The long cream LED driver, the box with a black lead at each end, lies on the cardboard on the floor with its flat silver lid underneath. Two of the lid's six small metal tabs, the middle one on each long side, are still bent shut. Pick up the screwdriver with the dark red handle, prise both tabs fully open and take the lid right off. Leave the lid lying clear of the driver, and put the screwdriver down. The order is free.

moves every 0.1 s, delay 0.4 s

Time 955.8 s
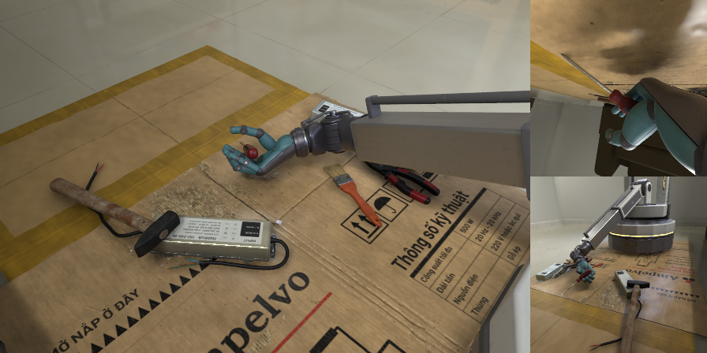C543 R478637429408465516462582458030t513515622i521558622m504562622r487561619l473561608e546618411

Rl499503500
Rl499503500
Rl499503500
Rl499503500
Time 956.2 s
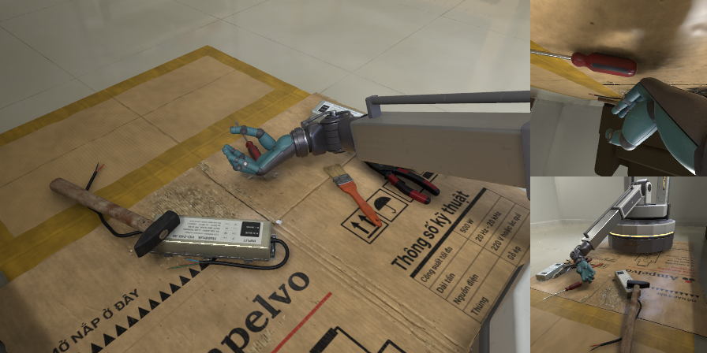C543 R478637429408465516462582458028t513517622i521558622m504561622r487560619l474566608e546618411

Rl499503500
Rl499503500
hold
Rl500502500
R500499500t502510500i500507501m500507500r500508500l501498500
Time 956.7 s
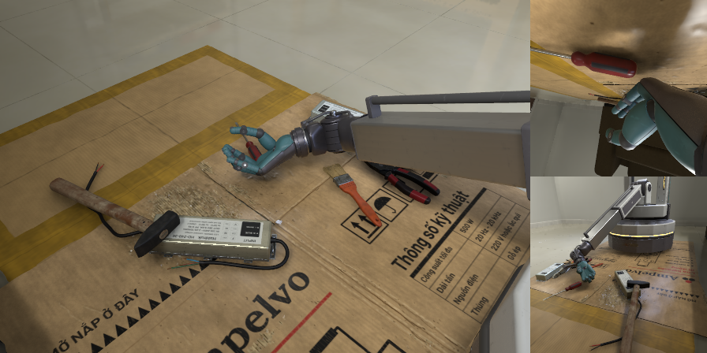C543 R478637429408465516462582458027t513517622i521558622m504560623r487560619l471572608e546618411

R501494500501500498500t502507500i500513501m500511500r500510500l501501500
R502487499503501495500t502502500i500515501m500513500r500513500l501504499
R504480499502503490500t501494500i500514500m500512500r500512500l501508499
R506476499499505486500t501490500i500512500m500512500r500512500l500510498
R507479500496507484500t500489500i500511499m500511499r500512500l500509498
R508486499494508484500l500508498
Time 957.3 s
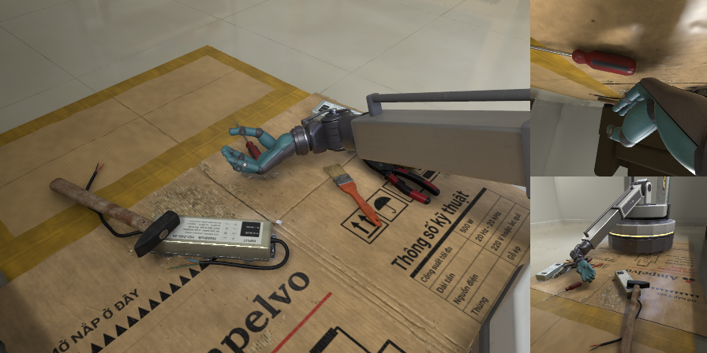C543 R478635429407468516464584460031t514524622i521570624m504570623r487570619l472573608e546614411

R508493500494509485500t500495500m500504500
R507497500495511486500
R507499501495512487500
R507500501495513487500
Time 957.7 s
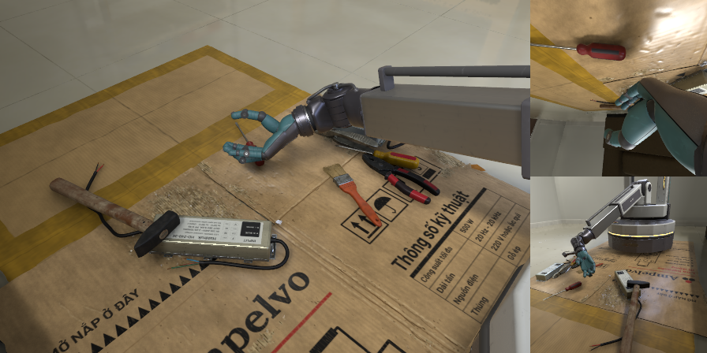C543 R481628429404489525479589459056t515512622i521583623m504583623r487584620l472584606e546596406

R508500502494514489500
R507501501494515491500
R506501501494516493500
R506501502493517495500
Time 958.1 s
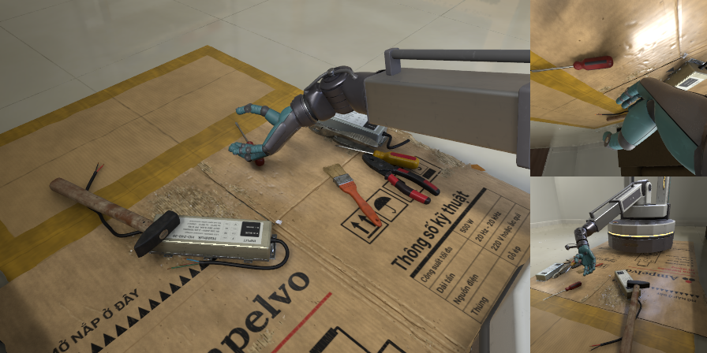C543 R484628430409510540489588455060t515510622i521585623m504585623r487585619l472587605e544587400

R505501502491517497500
R504502502490516498500
R503502502490515500500
R503502502489515502500
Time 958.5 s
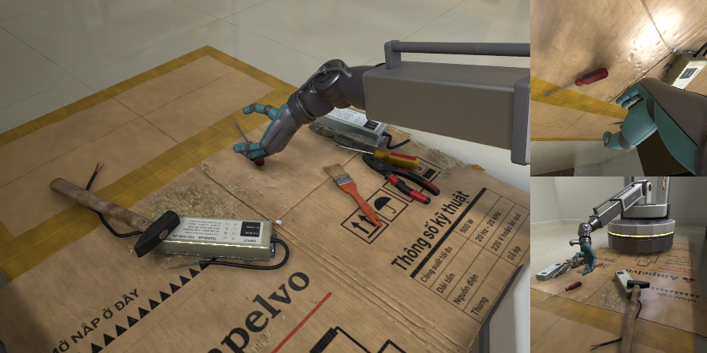C543 R488628431422523558487585449060t515510622i521585623m504585623r487585619l472587605e542583395

R502502502488514503500
R502502502488514504500
R501502502488514504500
R501503502487514504500
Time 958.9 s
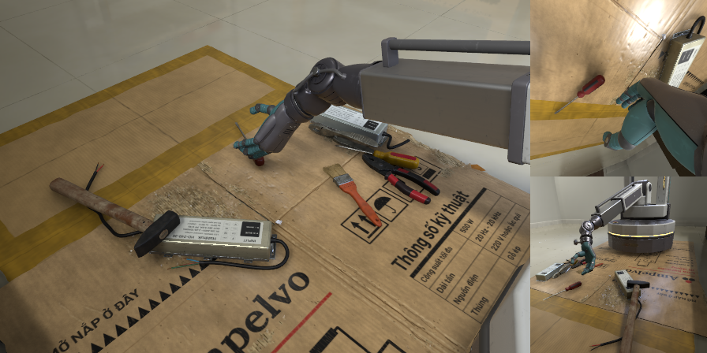C543 R490629433436533570475577441060t515510622i521585623m504585623r487585619l472587605e540581394

R500503503487513504500
R501503503488513504500
R501503503488513504500
R500504503488513504500
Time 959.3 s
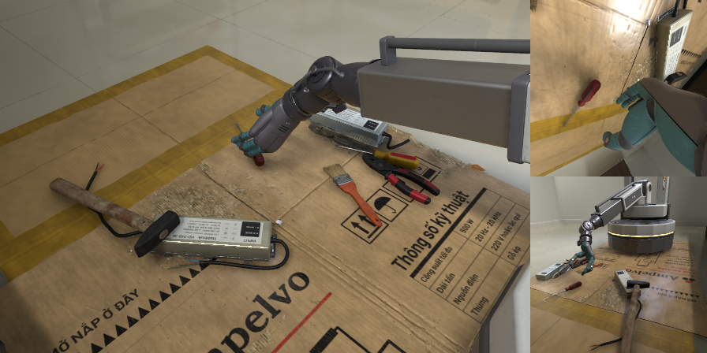C543 R491631434449542575458564435060t515510622i521585623m504585623r487585619l472587605e539581395

R500504503487513504500
R500504503487513504500
R500504503487512504500
R500505504487512504500
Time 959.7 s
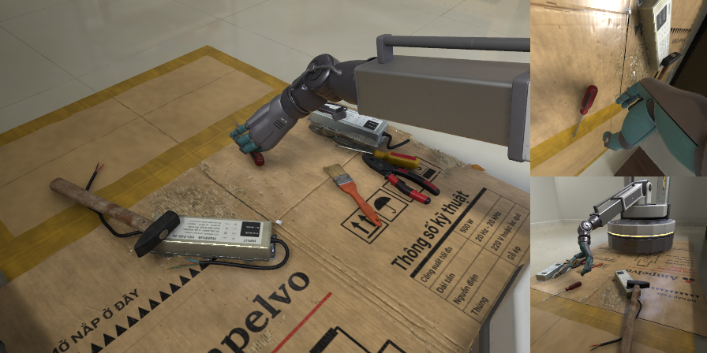C543 R491632435460553575442549435060t515510622i521585623m504585623r487585619l472587605e538581397

R499505504487512503500
R499504503487512503500
R499504503487512504500
R500505504487512504500
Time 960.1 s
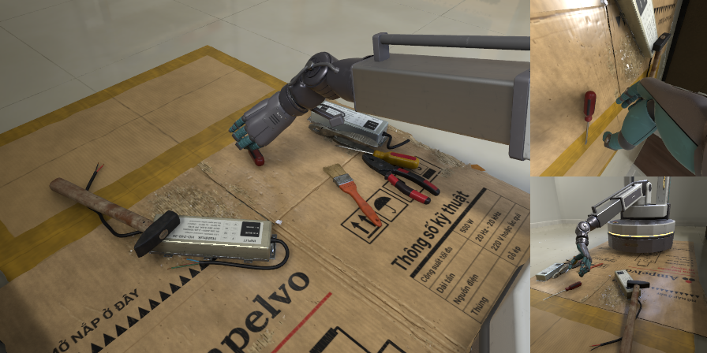C543 R492635436470565570428533439060t515510622i521585623m504585623r487585619l472587605e538582400

R500505504486512504500
R500505504486512504500
R499505504486512503500
R499505504486511503500
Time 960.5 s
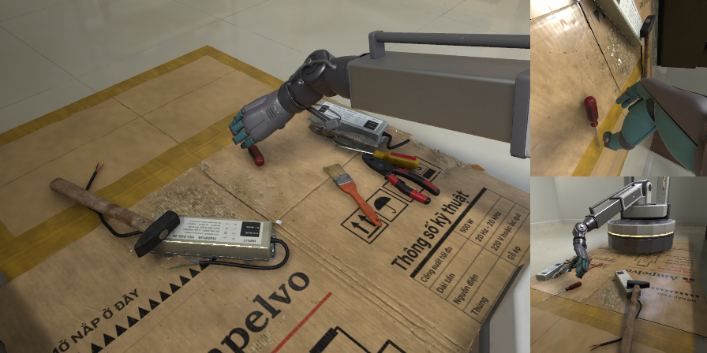C543 R492637437478576561417519448060t515510622i521585623m504585623r487585619l472587605e537583404

R499503504489509503500
R500502503493506502500
R500501501496503501500
hold
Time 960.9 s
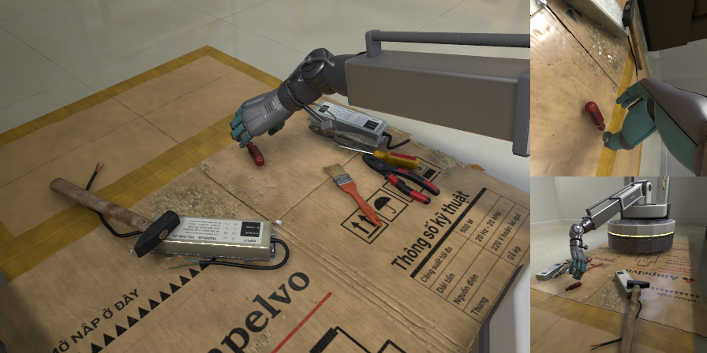C543 R492639438484586548408505460060t515510622i521585623m504585623r487585619l472587605e537585409

hold
hold
hold
hold
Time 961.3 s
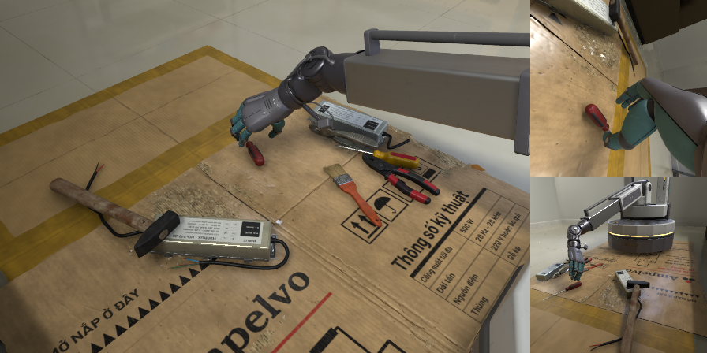C543 R492640439484589543406500465060t515510622i521585623m504585623r487585619l472587605e538585411

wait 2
R498507504t500502500i500497500m500499500r500499500l500499500
R497515509t500505500i500495500m500495500r500496500l500496501
R496519511t500507499m500498499r500495500l500495501
R496519511t500500499m500499500r500499500l500503499
R497518509t499500500m500499500r500498500l500502500
R498516507t500505500i500495500m500496500l500499501
R499514503t500498500i501500500m500499500l500503499
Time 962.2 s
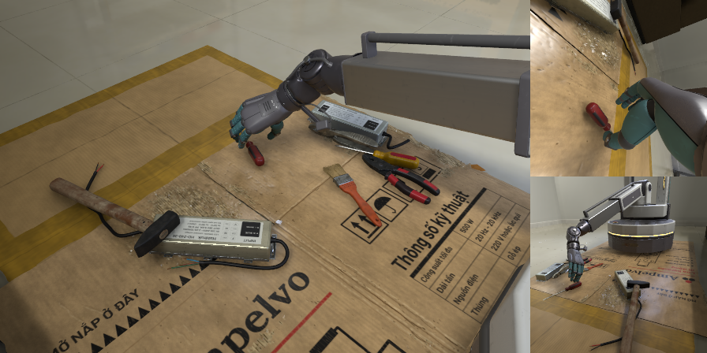C543 R491644441484589543406500465054t515513622i521581623m504582623r487583619l472585606e536590414

R499511501t501500500m500499500l500501500
R500507500t500498500i500503500l500497501
hold
Rl500496501
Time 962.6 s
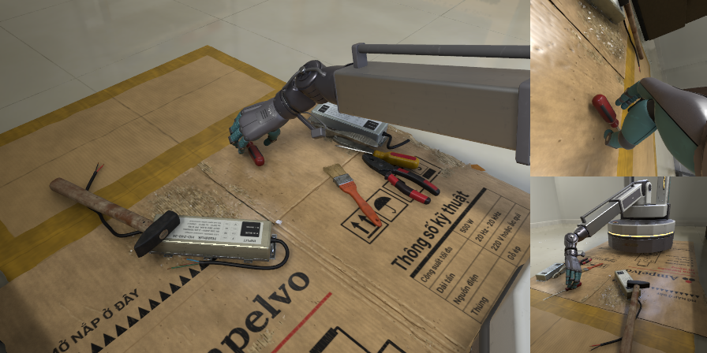C543 R490651445484589543406500465048t515517622i521578623m504580623r487581620l472584606e535596417

hold
hold
hold
R500502500
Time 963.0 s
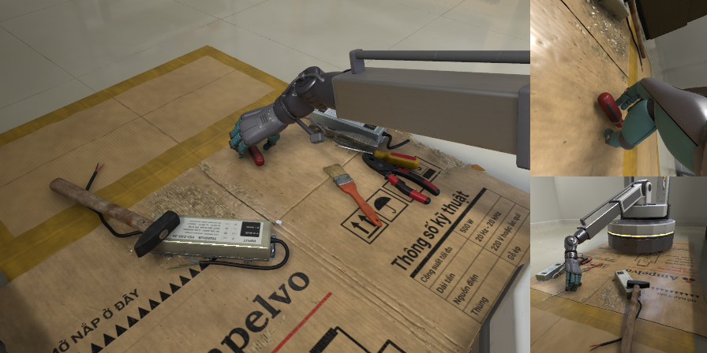C543 R490653444484589543406500465050t515515622i521579623m504580623r487581620l472582606e535597417

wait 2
Rt500503500i500496500m500496500r500496500l500497501
Rt500504500i500494500m500495500r500495500l500495501
Rm500495500r500495500
Rt500503500i500495500m500495500r500495500l500495501
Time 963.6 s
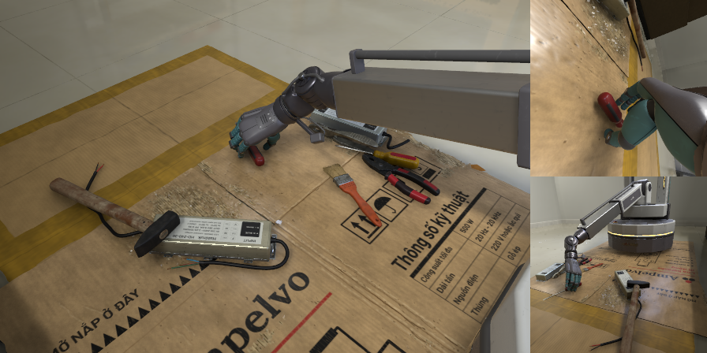C543 R490653444484589543406500465050t515515622i521580623m504580623r487581620l472582606e535598417

Ri500496500m500495500r500495500l500495501
Rt500502500i500495500m500495500r500495500l500494500
Rt500504500i500495500m500495500r500495500
Rt500504500i501495500m500495500r500495500l500496500
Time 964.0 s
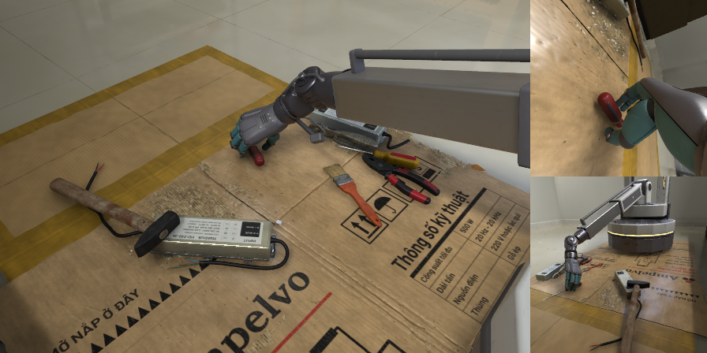C543 R489653444484589543406500465042t515518622i521575623m504575623r487576620l472577607e535598417

Rt500504500i501494500m500495500r500495500l500494500
Rt500504500i501494500m500495500r500495500l500494500
Rt500505500i500493500m500495500r500495500l501494500
Ri500492499m500495500r500495500l501495500
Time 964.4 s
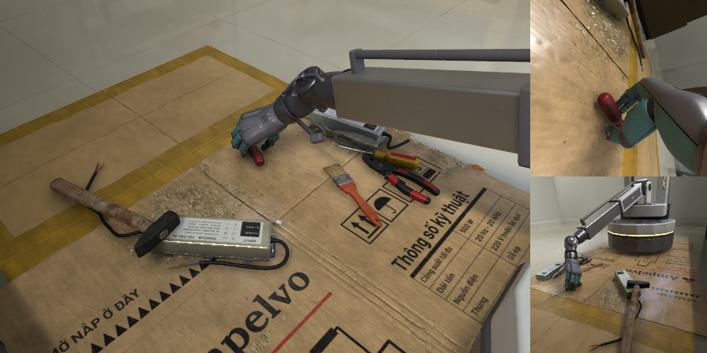C543 R489653444484589543406500465034t515521622i520572623m504569623r487569620l472571608e535598417

Rt499505500i500492499m500495500r500495500l500496500
Rt499505500i500493499m500495500r500495500l500495500
Rt499500500m499500500r500495500l500496500
Rt501506498i500498500m500498499
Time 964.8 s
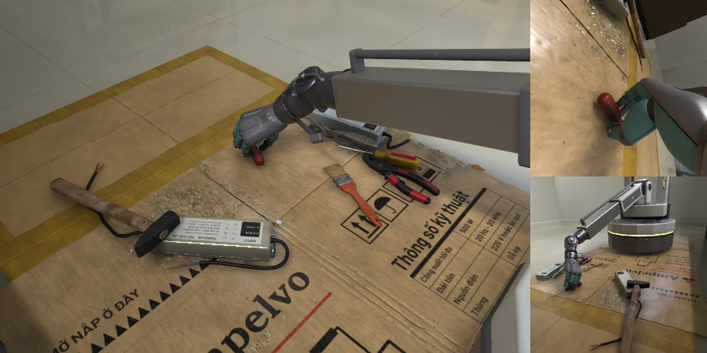C543 R489653444484589543406500465024t516526622i521567623m504563623r487563620l472564608e535598417

Rt502516495i500495499m500495498
Rt503525491i500490498m501493497
Rt503524491i499488497m500492497
Rt503525490i499486496m500490496r500499500l500499500
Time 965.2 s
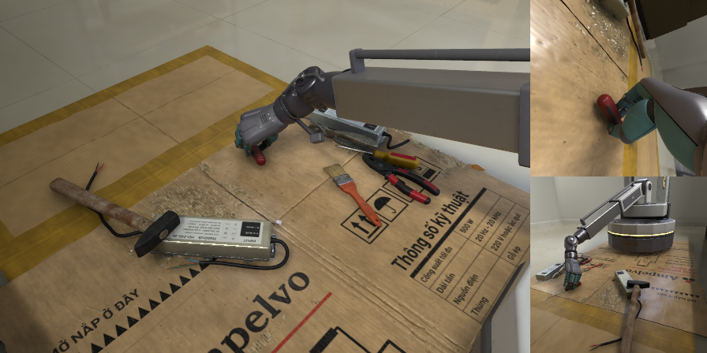C543 R490653444484589543406500465019t514527623i521562623m504560624r487557620l472559608e535598417

R500503500r500498500l500498500
Rt503521493i500488497m501491497
Rt502518494i500489497m501492497
Rt503522492i500487497m501491497
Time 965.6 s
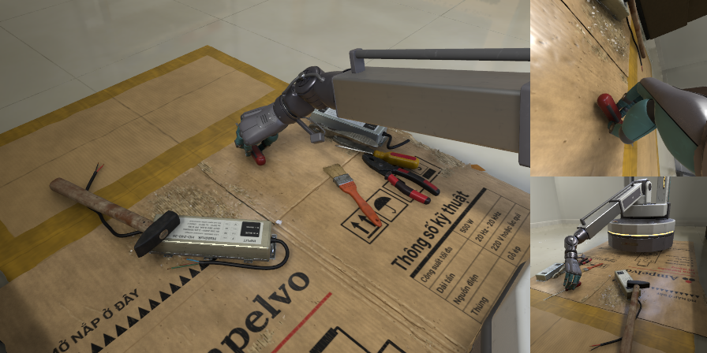C543 R490653445484589543406500465016t515530622i521562623m504560623r487556620l473558608e535599417

Rt503525490i499486496m501490496
hold
hold
R500497500
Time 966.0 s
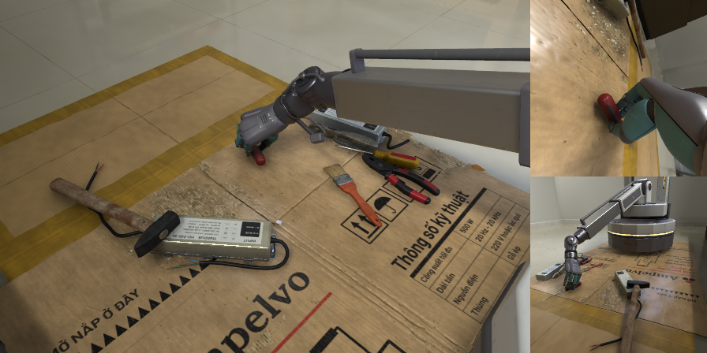C543 R490653445484589543406500465016t515530622i521562623m504560624r487554620l472556607e535599417

R501491499
R502486497500497500500
R504484495501494500500t502521492i500488497m500491496
R508490492501489499500t501517494i500490497m500492496
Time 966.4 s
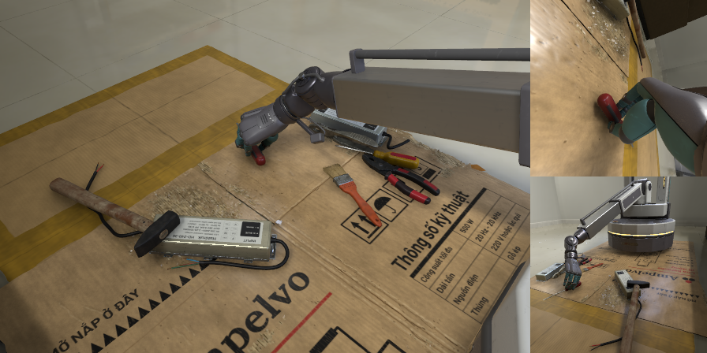C543 R490653445484589543406500465016t515530622i521562623m504560624r487554620l472556607e535598417

R511497489501484498500t502520493i500489497m500491496
R513500487501482498500t502522492i499488497
R513500486501481498500t502525490i499486496m501490496
R513499486501481498500t502524490
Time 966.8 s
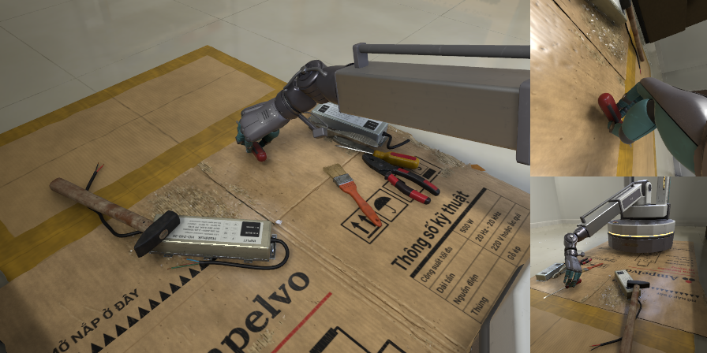C543 R491648443482589543408501460016t515530622i521562623m504560624r487554620l472556607e537593416

R513499487501481498500
R513499488501481498500
R512500488501481498500
R511500488501481498500
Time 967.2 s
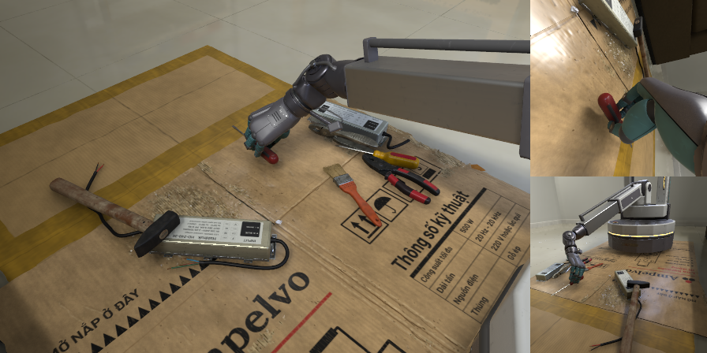C543 R496648437474588539422504438016t515530622i521562623m504560624r487554620l472556607e541592418

R511500489501481499500
R511500490502481499500
R510500490502482499500
R510500490503482499500
